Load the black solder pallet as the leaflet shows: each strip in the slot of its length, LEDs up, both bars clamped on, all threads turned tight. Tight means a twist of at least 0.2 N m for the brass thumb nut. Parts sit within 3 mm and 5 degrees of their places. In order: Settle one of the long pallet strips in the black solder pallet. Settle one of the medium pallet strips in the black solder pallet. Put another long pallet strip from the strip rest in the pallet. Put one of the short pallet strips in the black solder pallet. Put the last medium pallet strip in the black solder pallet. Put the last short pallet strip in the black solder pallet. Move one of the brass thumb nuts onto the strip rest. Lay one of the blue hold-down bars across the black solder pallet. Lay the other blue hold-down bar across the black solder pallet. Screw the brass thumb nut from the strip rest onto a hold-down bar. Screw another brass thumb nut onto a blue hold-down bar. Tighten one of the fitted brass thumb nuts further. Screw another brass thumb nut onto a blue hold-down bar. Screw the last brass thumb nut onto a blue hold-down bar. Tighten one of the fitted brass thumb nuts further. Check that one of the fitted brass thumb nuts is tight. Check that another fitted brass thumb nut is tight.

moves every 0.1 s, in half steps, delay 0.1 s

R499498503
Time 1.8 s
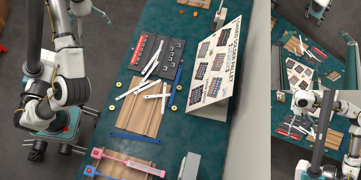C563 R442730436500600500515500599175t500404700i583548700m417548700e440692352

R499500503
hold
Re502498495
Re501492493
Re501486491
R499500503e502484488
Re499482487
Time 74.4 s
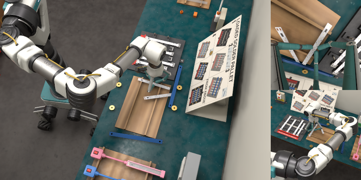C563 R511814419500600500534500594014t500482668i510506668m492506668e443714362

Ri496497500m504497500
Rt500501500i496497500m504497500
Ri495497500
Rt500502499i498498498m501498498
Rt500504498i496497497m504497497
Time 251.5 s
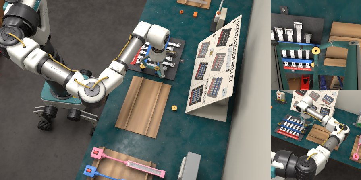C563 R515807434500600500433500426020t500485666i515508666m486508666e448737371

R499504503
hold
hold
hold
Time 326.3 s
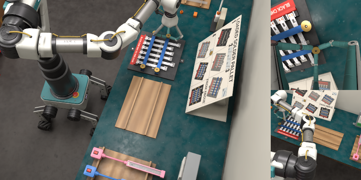C563 R532810488500600500593500536019t500484666i514507666m487508666e462737427

R498496501500564500500m514490491
R498496501500548500500t500508496i487498494m509491494
Rt500509495i485498493m509489493
Rt500510495i483498492m511487492
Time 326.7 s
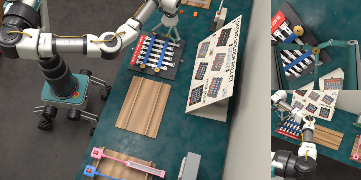C563 R532810488500600500600500506019t500485666i515504666m488511666e461738427

Rt500512494i481498491m512485491
hold
R498496501500502500500i481499491
Rm512484491
hold
R497496499500506500500i480500491m511483490
R497496499500530500500
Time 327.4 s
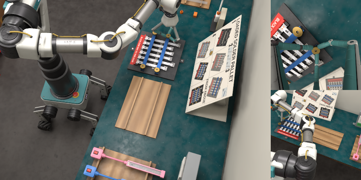C563 R532810488500600500600500504018t500485666i514504666m488511666e461739427

R497496499500554500500i480501491
R497496499500552500500
Ri480503491m510481490
R499496498
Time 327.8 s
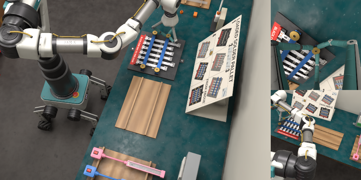C563 R532810488500600500598500482018t500485666i514502666m489513666e461740428

Ri479505491m509478490
hold
hold
Rt500510495i488496494m510490493
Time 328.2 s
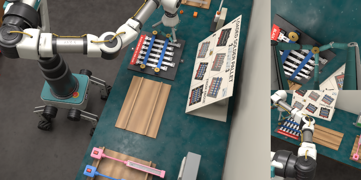C563 R532810487500600500598500478018t500483667i506514665m489509666e461740428

Rt500504498i501496499m502496498
R495496504500502500500t500499500i505498501m499501501
Rt500499500i506499501m497501501
Rt500499500i505499501
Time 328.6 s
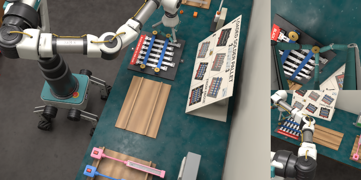C563 R532810487500600500597500477021t500481667i507515666m489511667e461740428

Rt500498500i505498500m497500500
Rt500494500i509500500m493502500
Ri510500500m492501500
Rt500498500i507499500
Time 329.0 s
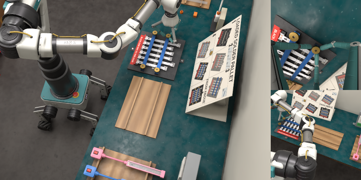C563 R532810488500600500597500477032t500477667i516514667m483513667e461740428

Ri502498501m498499501
Rt500501501
hold
R498494501
R498480501e504484500
R497462497500494500500
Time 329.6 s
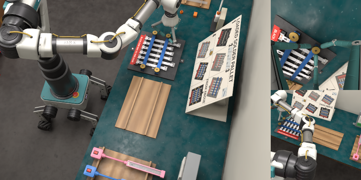C563 R532810488500600500597500477035t500477668i520512668m479512668e461740428

R491458478500466500500
R483462455500434500500
R475476435500402500500
R473486420500384500500e496496402
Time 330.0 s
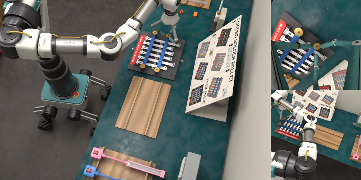C563 R531805485500600500600500492035t500477668i520512668m479512668e462737423

R468492414500372500500e492494397
R467496412498368501500e488492399
R467496412498366501500e483494403
R467498412498366501500e480492406
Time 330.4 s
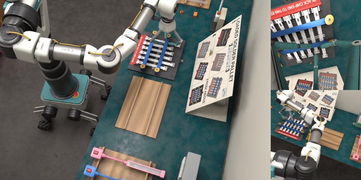C563 R527803471500600500584499555035t500477668i520512668m479512668e461736406

R469498411498366501500e477492410
R469498411498366501500e474490413
R468498414498366501500e473488416
R468498414498366501500
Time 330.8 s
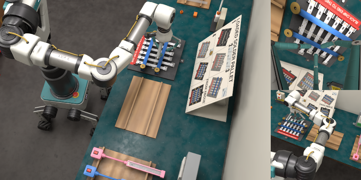C563 R522803457501600500525500597035t500477668i520512668m479512668e457735391

R470498413498366501500
R470500413498370501500
R472514423498382501500
R475528437498402501500
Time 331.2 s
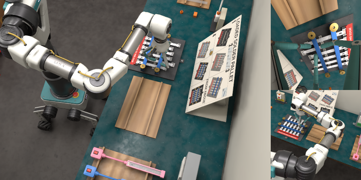C563 R517803443501600500454501589035t500477668i520512668m479512668e452733377

R483536459499434503500
R491536480
R495526493
hold
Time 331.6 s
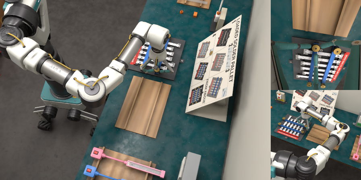C563 R514808434500600500421500561035t500477668i520512668m479512668e448735371

hold
hold
hold
hold
hold
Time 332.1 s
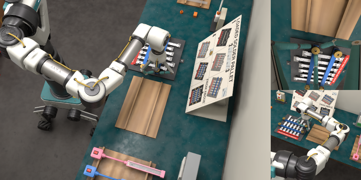C563 R514810434500600499420500560035t500477668i520512668m479512668e448736371

R500496504
hold
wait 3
Rt500505500i496497500m505497500
R499498503499502498500
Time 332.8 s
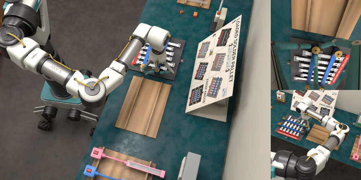C563 R514810434500600499420500560034t500477668i520512668m479512668e448736371

R499498503499504498500t500505500i496497500m505497500
Rt500505500i496498500m505497500
R498498501500504500500t500501500i496498500m505497500
R498498501500512500500t500503498i497499498m503498498
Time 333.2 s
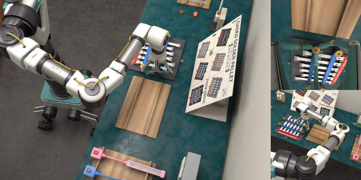C563 R515810434501600499421501561022t500483668i516509668m485509668e448736371

R498498501500550500500t500509494i491495494m509495493e500500500
R498498501502592499500t500514491i485492490m515492489
R499498503502626499500t500515491i483491490m516490489
R497496503502636499500t500511494i485494492m513490492
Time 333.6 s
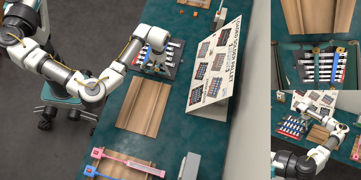C563 R515811434500600500443500582019t500485666i515506666m488510666e448736371

R499496503500622500500t500508496i488499495m509489494
R499496503500598500500i487499495m508488494e499510503
R499496503500580500500t500509496i485499494m510487493
R499496503500570500500t500511494i483498492m511486491
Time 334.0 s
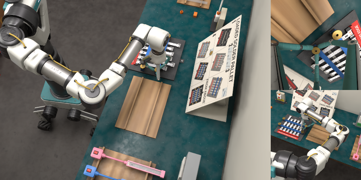C563 R514810434500600500503500600019t500485666i515504666m488511667e447739371

R499496503500566500500t500513493i481497491m513485490
R499496503500560500500i481498491
R499496503500544500500m513484490
Ri481499491
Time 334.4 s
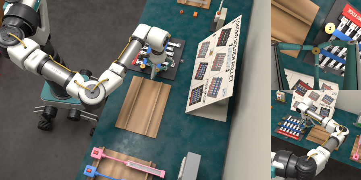C563 R514810434500600500537500593018t500485666i515504666m488511666e447740371

R501496502498512501500
hold
hold
Rt500512494i481499491m513484490
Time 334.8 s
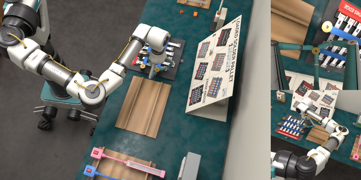C563 R514810434500600500544500590018t500485666i515505666m488510667e447741371

R501496502500504500500
R501496502500524500500
R501496502500546500500i480500491m512483490e500500500
R501496502500564500500
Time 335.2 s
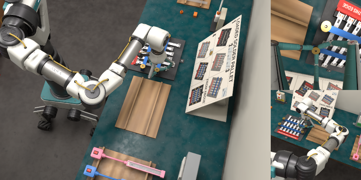C563 R514810434500600500550500587018t500485666i514505666m487510667e447741371

R501496502500568500500
R501496502500552500500
hold
hold
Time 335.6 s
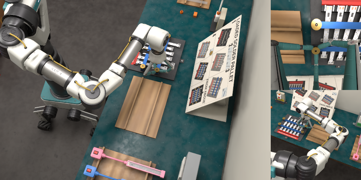C563 R514810434500600500574500567018t500485666i514505666m487509667e447741371

Ri480501491m513483490
hold
hold
R501496502500530500500
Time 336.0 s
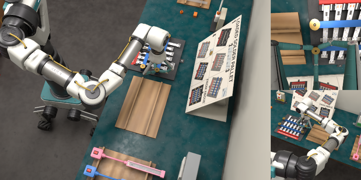C563 R514810434500600500576500565018t500485666i514505666m487509667e447742372

R501496502500556500500
R501496502500554500500i480502491m512482489
hold
R500496500
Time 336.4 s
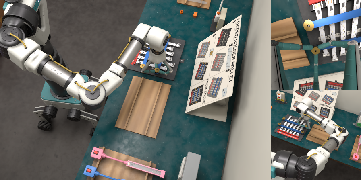C563 R514810434500600500589500546018t500485666i514506666m486508667e447743372

hold
hold
hold
R500496500500532500500
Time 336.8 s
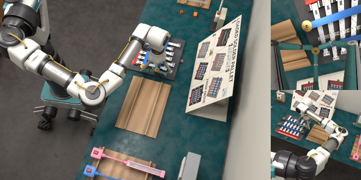C563 R514810434501600500590500543018t500485666i514506666m485508667e447743372

R500496500500556500500
R500496500500554500500
hold
hold
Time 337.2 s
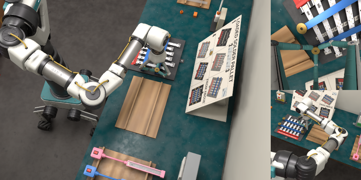C563 R515810434501600500598499522019t500484667i509512666m486508667e447744372

Ri488493493m513483488
hold
Ri495490495m512484489
Rt500510495i496493497m510490493e502494499
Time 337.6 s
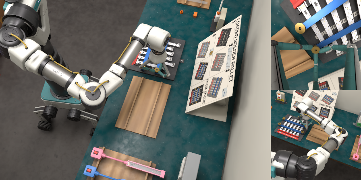C563 R515810434500600500598500518018t500484667i503515664m488507666e447744372

Rt500504498i499497499m503496498
Rt500499500i500501500m499500500
Rt500499500i501501500
Rt500499500i502501500m498500500
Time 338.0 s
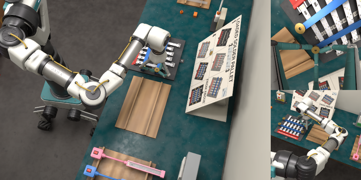C563 R515810434500600500599500517021t500482667i504516665m487509667e447744372

Rt500498500
Rt500494500i508501500m495501499
Rt500494500i513502501m493502500
Rt500498500i514497502
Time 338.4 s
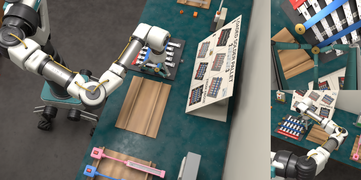C563 R515810434500600500598500517029t500477667i510517665m482510666e447744372

Ri508496502m498501501
Ri503496501
hold
R498494501
R498478501
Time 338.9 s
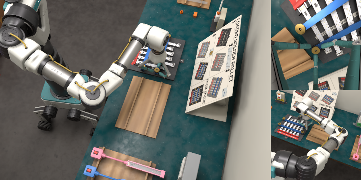C563 R514810434500600500598500517035t500477667i521513667m479511667e447744372

R497462503500496500500
R485456506500468500500i500499500
R472462512498436501500
R461476514498404501500
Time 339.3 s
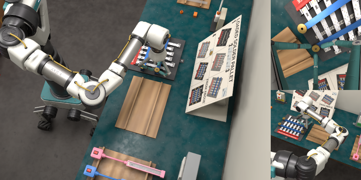C563 R514806434500600500598500521035t500477667i521512667m479511667e447742372

R455486517500384500500e491484480
R449494517500374500500e489486479
R449496517500370500500e489486479
R447498518500368500500
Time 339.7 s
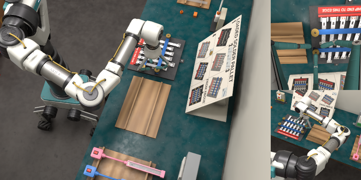C563 R508803436501600500570500571035t500477667i521512667m479512667e446739369

R448500520498370501500
R453512518498384501500
R462526514500404500500
R473536509500436500500
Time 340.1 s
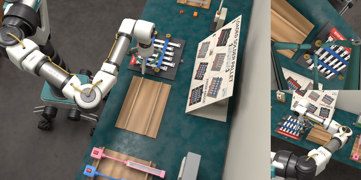C563 R500804439501600500508500600035t500477667i521512667m479512667e444738366

R487536505
R493526503
R497514503
hold
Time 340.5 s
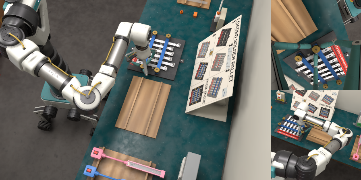C563 R497809440501600500480500598035t500477667i521512667m479512667e443740365

hold
hold
Rt500505500i496498500m505498500
R498498501500502500500
R498498501500504500500t500505500i496498500m504498500
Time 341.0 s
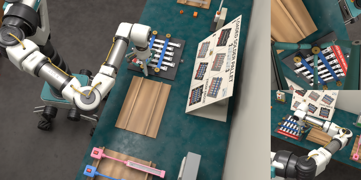C563 R497810440501600500480500598032t500478667i520511667m480511667e443741365

Rt500504500i496498500m504498500
R499498503500504500500t500504500i496498500m504498500
R499498503500504500500t500501500i499500500m501500500
R499498503500508500500t500505497i494496496m506496496
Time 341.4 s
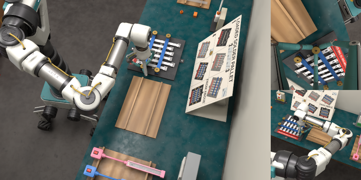C563 R497810440501600500482500598022t500483668i516509668m485509668e443741365

R499498503500512500500t500511493i487493492m512492492
R499498503500528500500t500514491i483490489m516490489
R499496503500546500500i484491491
R499496503500560500500m514490491e500502500
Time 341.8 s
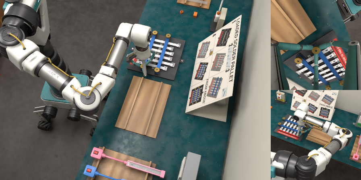C563 R497810440501600501489500599019t500485666i514508666m487509666e443742365

R497496503500564500500m513488492
R497496503500548500500i483493491m511487492
hold
R495496504t500512493i481496490m512491492
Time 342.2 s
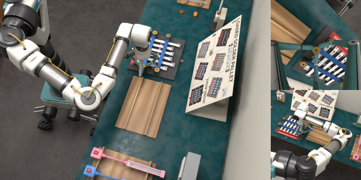C563 R497810440501600500520499598018t500485666i517505666m488508666e443742365

hold
hold
hold
R496496506500530500500
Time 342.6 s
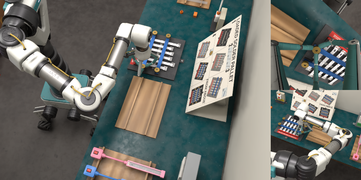C563 R497810440500600501524499597018t500485666i517505666m488508666e443742365

R496496506500554500500
R496496506500554500500i480497490m511489492
hold
Ri482500492m512486492
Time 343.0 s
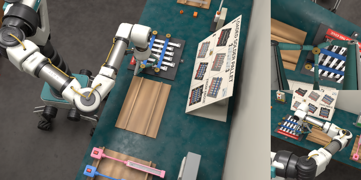C563 R496810440500600501545499589018t500486665i515503666m487510666e443743365

hold
Ri482501492
hold
R502496504498506501500i481502492m512485491
R502496504498530501500
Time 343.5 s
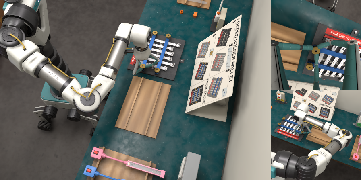C563 R496810440500600501549499587018t500485665i515504666m487510666e442744365

R502496504500552500500
R502496504500550500500i481503491m512484491
hold
Ri480504491m511483491
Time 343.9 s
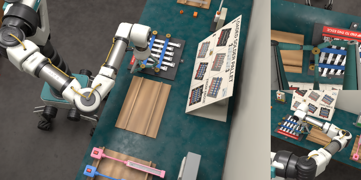C563 R496810440501600500565499576018t500485665i515504666m487510666e442745366

hold
hold
Rm510482491
R503496501500508500500
